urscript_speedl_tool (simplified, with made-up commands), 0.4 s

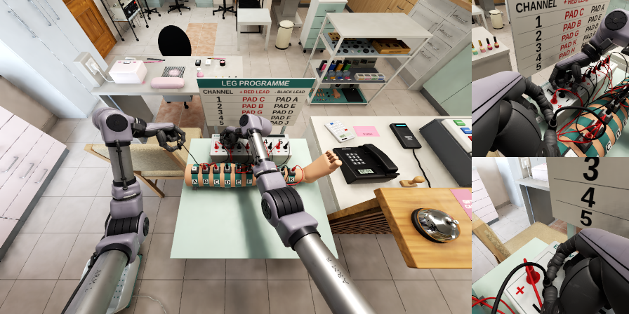R -61 636 433, -52 77 -37, -44 13 89, 1, tips 14 35 108, 22 55 110, 5 46 63, -12 44 55, -28 40 50. L -212 501 333, 47 80 -37, -43 -16 -89, 0, tips 15 -35 109, 22 -55 110, 5 -45 63, -12 -43 55, -28 -41 51. Base. Head 0 60. Camera 1571, 0 87 50, 100 0 0

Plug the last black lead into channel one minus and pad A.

right: speedl(in_tool([-0.009, 0.002, 0.010, 0.00, 0.00, 0.00]), a=5)
right: rq_move(255)
right: set_thumb([0.000, 0.000, 0.000])
right: set_index([0.000, 0.000, 0.000])
right: set_middle([0.000, 0.000, 0.000])
right: set_ring([0.000, 0.000, 0.000])
right: set_little([0.000, 0.000, 0.000])
left: speedl(in_tool([0.000, 0.000, 0.000, 0.00, 0.00, 0.00]), a=5)
left: rq_move(255)
left: set_thumb([0.000, 0.000, 0.000])
left: set_index([0.000, 0.000, 0.000])
left: set_middle([0.000, 0.000, 0.000])
left: set_ring([0.000, 0.000, 0.000])
left: set_little([0.000, 0.000, 0.000])
set_base([0.000, 0.000, 0.000])
set_head([0.00, 0.00])
